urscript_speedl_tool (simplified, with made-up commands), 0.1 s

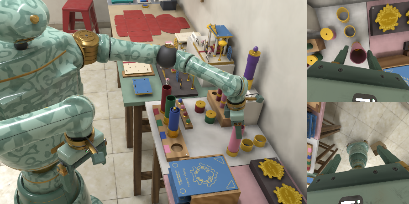R -156 657 528, 0 100 0, -62 0 -78, 110. L 362 812 878, 26 97 -5, -18 0 -98, 56. Base. Camera 941, 2 61 79, 100 -4 0

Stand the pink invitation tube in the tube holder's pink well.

right: speedl(in_tool([0.000, 0.000, 0.000, 0.00, 0.00, 0.00]), a=5)
right: rq_move(0)
left: speedl(in_tool([0.000, 0.000, 0.000, 0.00, 0.00, 0.00]), a=5)
left: rq_move(174)
set_base([0.000, 0.000, 0.00])
